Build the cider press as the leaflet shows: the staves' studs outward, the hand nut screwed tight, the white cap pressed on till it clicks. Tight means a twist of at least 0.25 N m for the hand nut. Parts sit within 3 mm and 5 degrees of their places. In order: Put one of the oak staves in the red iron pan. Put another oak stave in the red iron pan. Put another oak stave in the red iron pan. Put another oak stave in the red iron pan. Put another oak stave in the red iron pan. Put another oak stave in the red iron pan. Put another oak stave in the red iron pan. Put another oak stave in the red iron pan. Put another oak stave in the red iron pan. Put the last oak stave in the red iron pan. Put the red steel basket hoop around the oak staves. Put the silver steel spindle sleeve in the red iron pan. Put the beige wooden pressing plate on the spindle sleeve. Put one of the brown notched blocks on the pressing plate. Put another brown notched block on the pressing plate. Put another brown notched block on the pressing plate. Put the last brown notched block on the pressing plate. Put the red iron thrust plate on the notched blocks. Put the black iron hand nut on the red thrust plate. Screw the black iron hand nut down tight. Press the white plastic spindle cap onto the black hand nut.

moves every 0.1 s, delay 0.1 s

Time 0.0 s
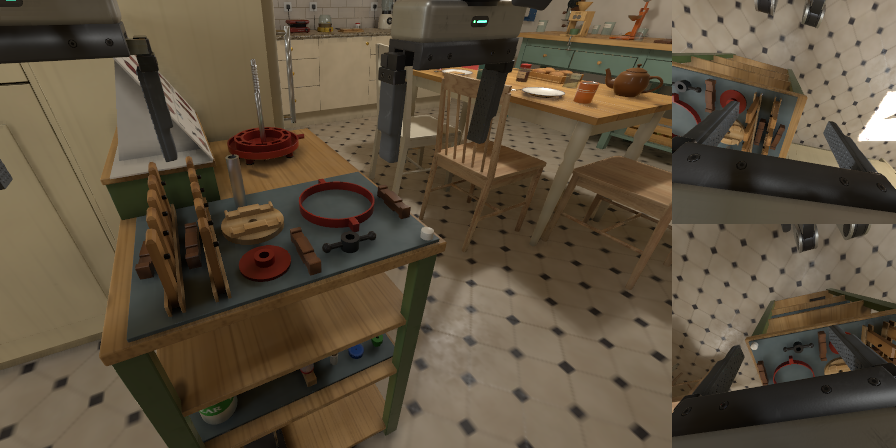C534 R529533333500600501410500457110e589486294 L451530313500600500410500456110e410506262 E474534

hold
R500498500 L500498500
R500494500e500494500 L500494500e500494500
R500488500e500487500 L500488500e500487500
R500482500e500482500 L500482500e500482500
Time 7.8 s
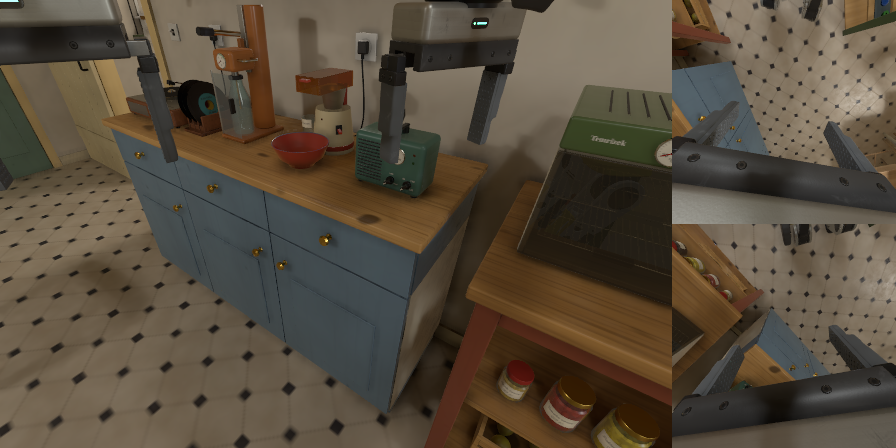C534 R529533333500600501410500457110e589486295 L451530313500600500410500456110e410506262 E474534

B506500509
B511500513
B516500518
R500500501 B520500523
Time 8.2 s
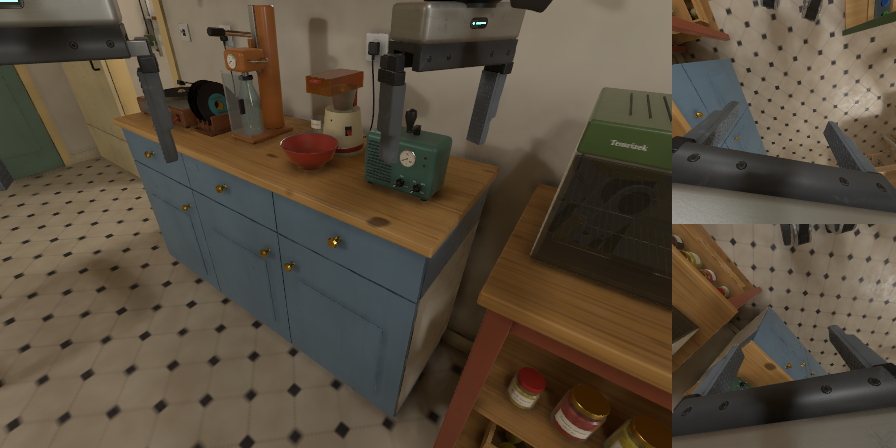C534 R529533333500600501410500457110e590486293 L451530313500600500410500456110e411506262 E474534

L499500500 B523501528
R499500500 L499500500 B527501533
B531501537
B535501541
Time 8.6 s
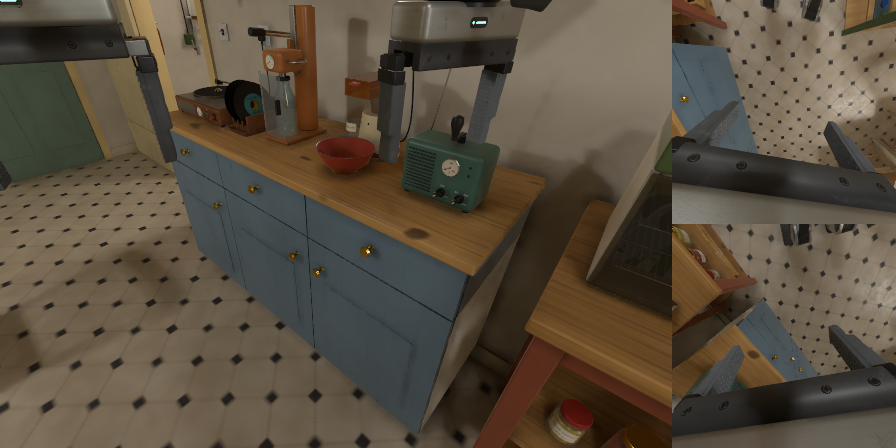C534 R529533333500600501410500457110e591486292 L451530313500600500410500456110e411506262 E474534

B539502546
L499500500 B542502550
B545502554
B548503558
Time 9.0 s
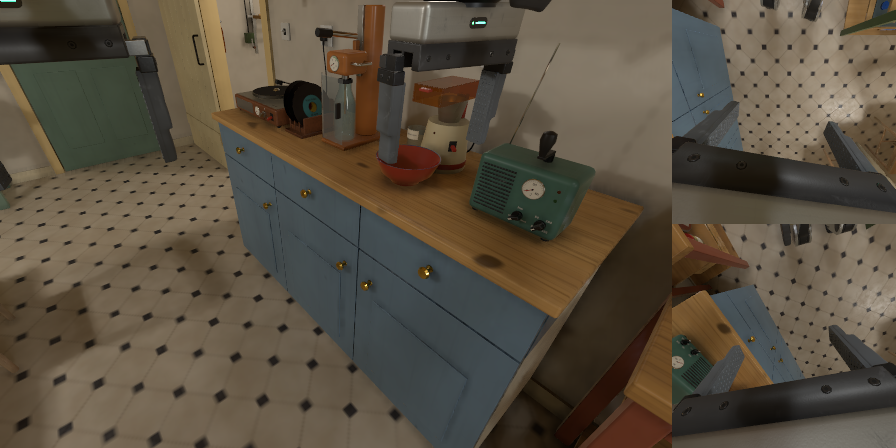C534 R529533333500600500410500457110e592486290 L451530313500600500410500456110e412506262 E474534

B551503562
B554503565
R499500500 L499501500 B556504568
B559504570
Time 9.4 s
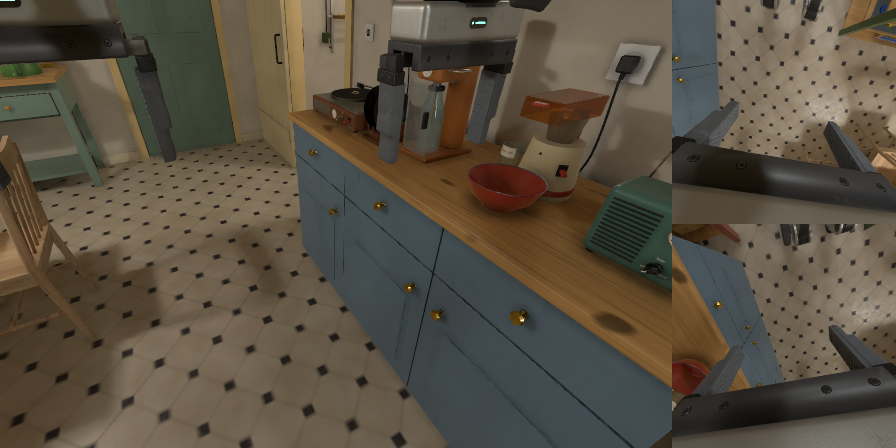C534 R529533333500600500410500457110e592486289 L451530313500600500410500456110e412506262 E474534

B561504573
R499500501 L499500500 B563504576
B565505578
B566505579
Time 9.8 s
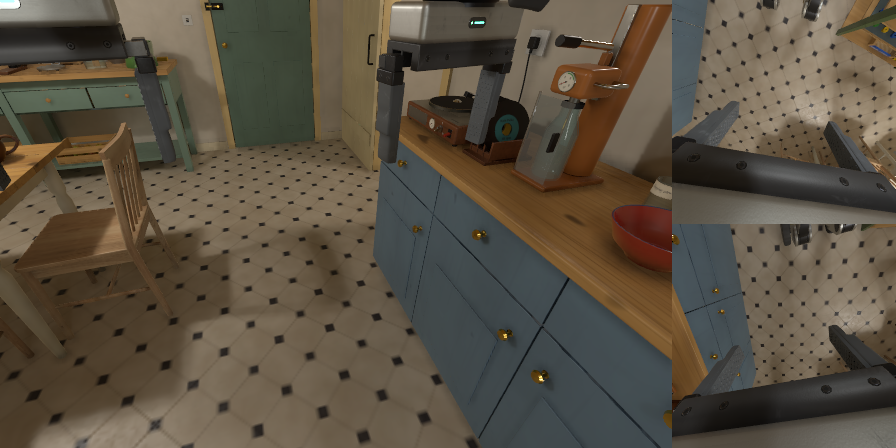C534 R529533334500600500410500457110e593485289 L450530313500600500410500456110e413506261 E474534

B567505581
B568505583
B569505583
B570505583
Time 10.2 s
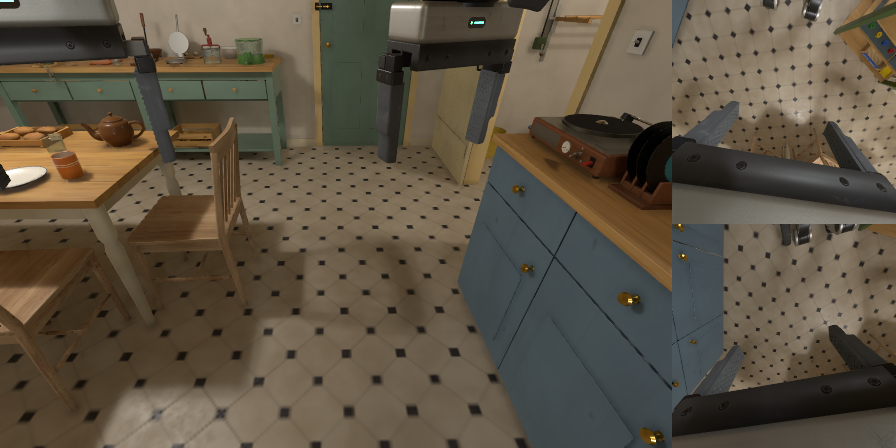C534 R529533334500600500410500457110e593485288 L450530313500600500410500456110e413506261 E474534

B570506584
B570506585
B570505584
B569505583
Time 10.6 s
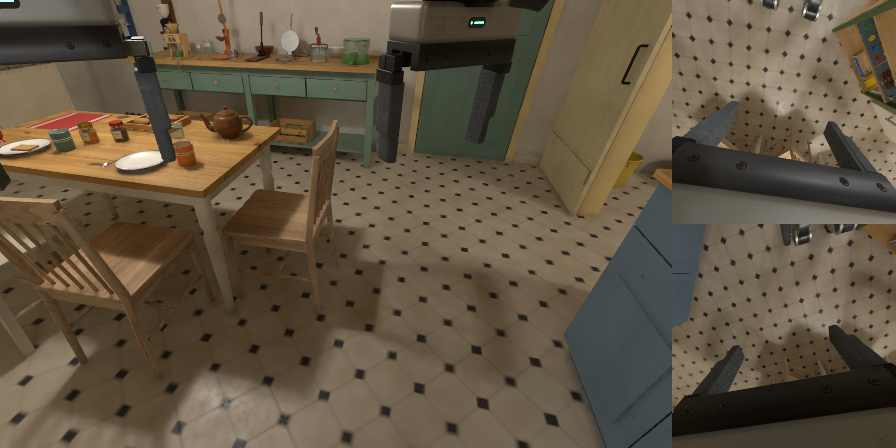C534 R529533334500600500410500457110e593485288 L450530313500600500410500456110e413506261 E474534

B568505582
B567505581
B566505580
B565505578
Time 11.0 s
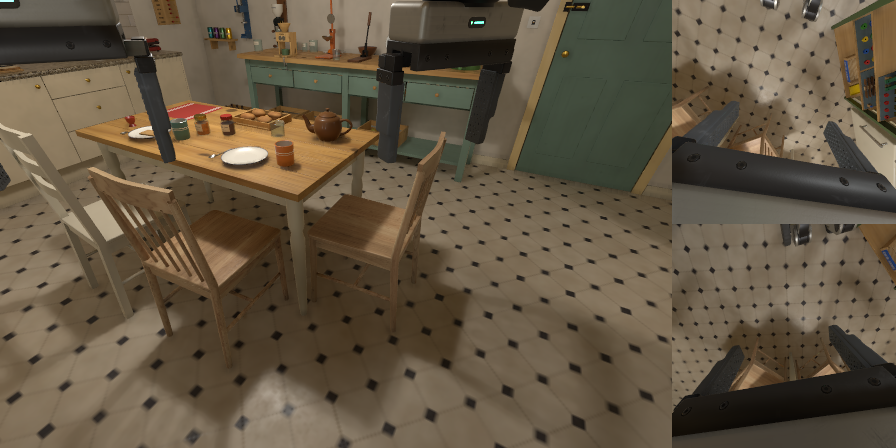C534 R529533334500600500410500457110e593485289 L450530313500600500410500456110e413506261 E474534

B564505576
B562504574
B559504571
B556503568
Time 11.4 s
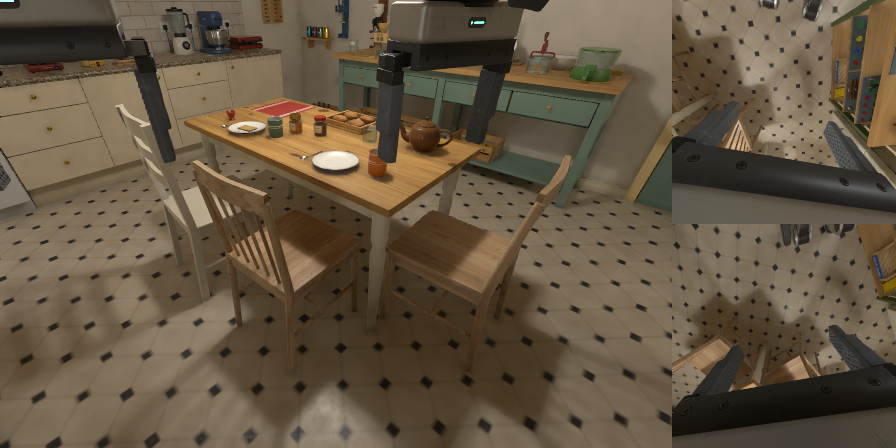C534 R529533334500600500410500457110e592485289 L450530313500600500410500456110e413506261 E474534

B554503565
B551503562
B549503558
B546502555
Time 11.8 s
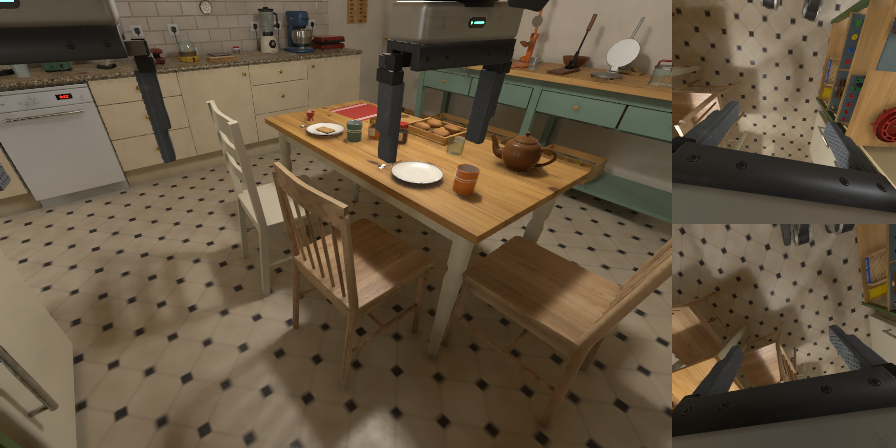C534 R529533334500600500410500457110e592485290 L450530313500600500410500456110e412506261 E474535

B542502551
R501500499 B538502547
B535501542
B532501538
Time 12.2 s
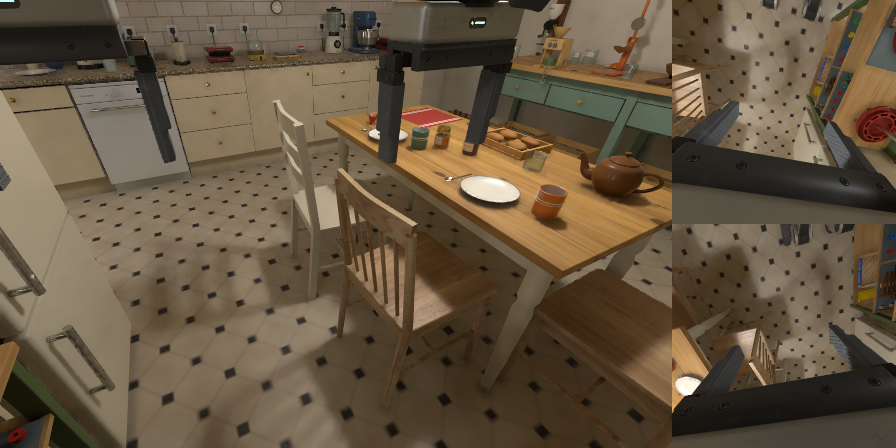C534 R529533333500600500410500457110e591485291 L450530313500600500410500456110e411506262 E474534

L501500500 B528501533
B524500528
L501499499 B519500524
B515500519
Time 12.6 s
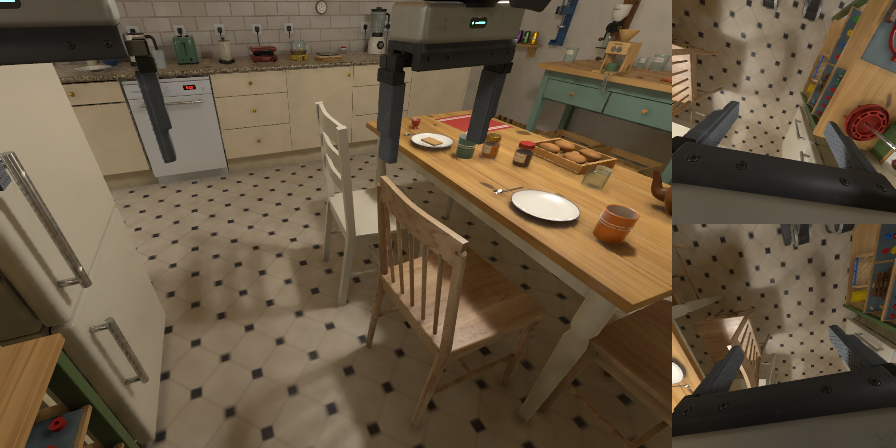C534 R529533333500600500410500457110e590486293 L451530313500600500410500456110e411506262 E474534

B512500514
R501500499 L501500500 B508500509
hold
hold
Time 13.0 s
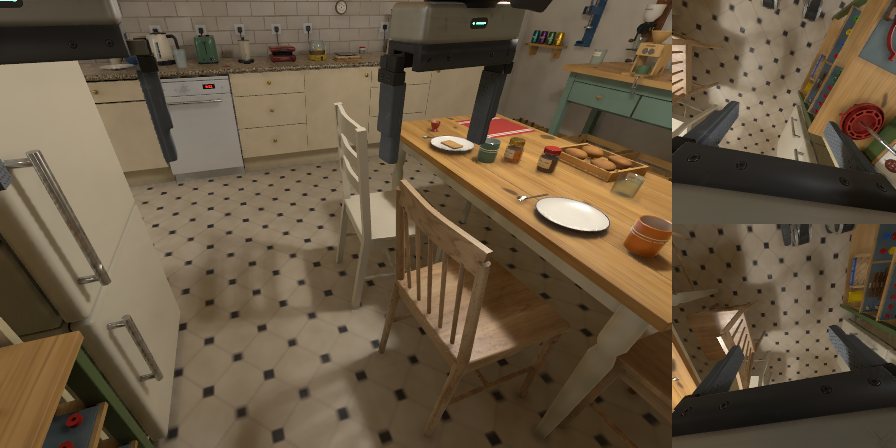C534 R529533333500600500410500457110e590486294 L451530313500600500410500456110e411506262 E474534

R501499499
hold
hold
E504500
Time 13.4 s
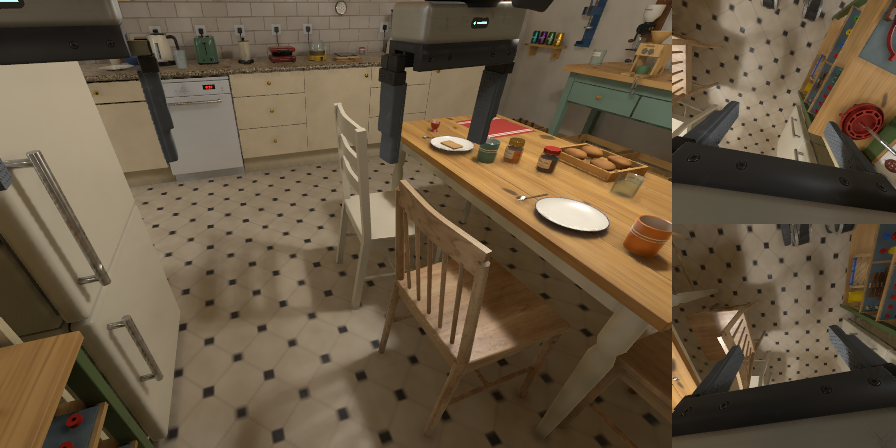C534 R529533333500600500410500457110e590486294 L451530313500600500410500456110e410506262 E474534

E521501
E548501
E580502
E610503
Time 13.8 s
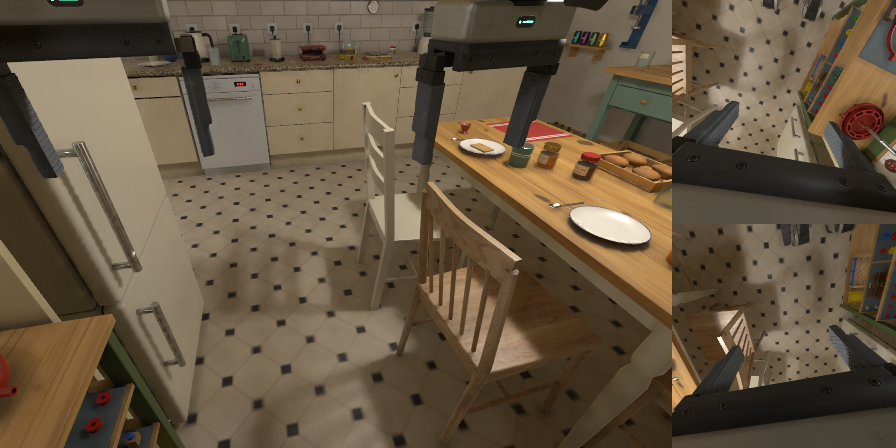C535 R542533329500600500405500468110e597486283 L462530319500600500405500468110e415506273 E481535

E633504
E647504
E651504
E646504
